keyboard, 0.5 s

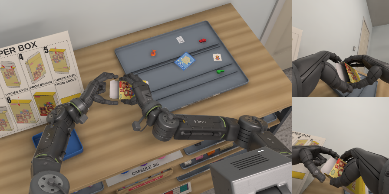R -38 1038 675, -67 57 47, -5 -66 75, 56, tips 13 5 104, 18 74 106, 4 74 105, -11 73 102, -23 75 92. L -66 1034 672, 90 35 26, 5 50 -86, 72, tips 13 3 105, 20 -81 105, 5 -81 105, -8 -34 56, -18 -33 50. Base. Camera 1182, 3 85 53, 100 -3 0

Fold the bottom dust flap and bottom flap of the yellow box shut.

R> x15 L> a1 x27 thumb 0 -12 0 index 0 11 0 middle 0 11 0 ring 0 0 -1
